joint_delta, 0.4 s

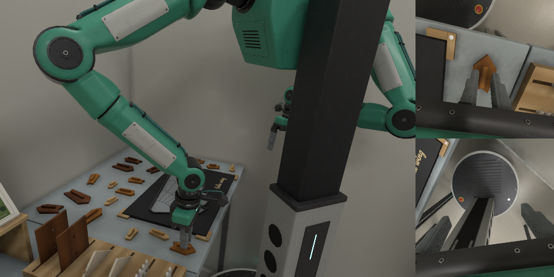R joints -40 3 -18 132 0 -91 9, 176 -132 179, -2 15 -99, 12 -98 -16, 110. L joints -25 61 -78 108 -20 -47 -30, -58 340 35, 0 0 -100, -79 61 0, 19. Torso joints 945. Base. Camera -623 543 561, 86 -38 -34, -38 -92 7

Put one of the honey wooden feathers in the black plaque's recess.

L505486501477503511497500 B500500500
